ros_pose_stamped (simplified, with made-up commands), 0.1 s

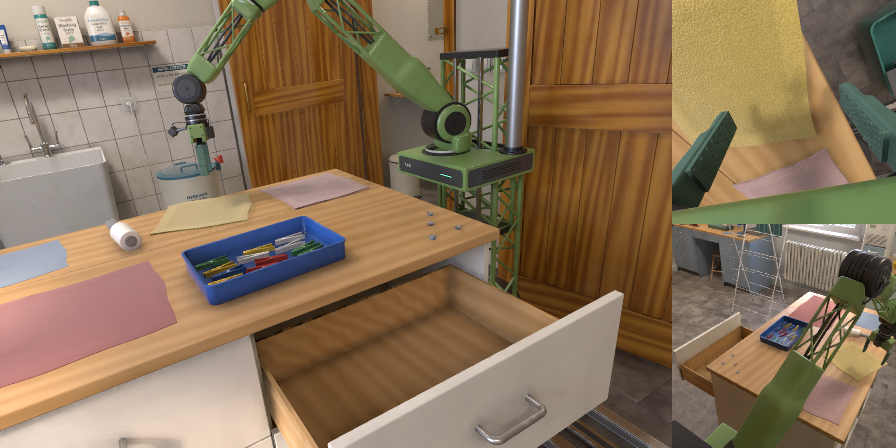R 875 -183 967, 3 11 -99, -30 -95 -11, 104. Base. Camera 1147 1221 1284, -42 -83 -37, -87 48 -10
pose: {position: {x: 0.8750, y: -0.1826, z: 0.9670}, orientation: {x: -0.986, y: 0.154, z: -0.008, w: 0.057}}
gripper: {position: 0.1040}
base: {forward: 0.0000, left: 0.0000, turn_left: 0.000}

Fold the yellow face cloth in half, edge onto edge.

pose: {position: {x: 0.8869, y: -0.2057, z: 0.9599}, orientation: {x: -0.985, y: 0.159, z: -0.011, w: 0.059}}
